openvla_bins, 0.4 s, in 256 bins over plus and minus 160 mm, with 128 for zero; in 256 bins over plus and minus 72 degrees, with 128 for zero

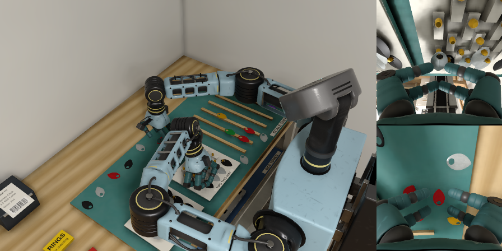R -108 48 1393, 0 74 67, -78 -42 47, 27, tips 19 -22 109, 19 22 109, -19 22 109, -19 -22 109. L 56 189 1222, 29 82 50, 59 -56 58, 16, tips 19 16 109, 19 -17 109, -19 -7 108, -19 6 108. Base. Camera 1023, -2 -72 -69

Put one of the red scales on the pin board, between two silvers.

128 133 132 128 129 129 59 128 128 128 128 127 127 128 126 127 128 129 127 128 129 129 128 126 126 3 128 128 128 128 128 128 128 128 128 128 128 128 128 128 128
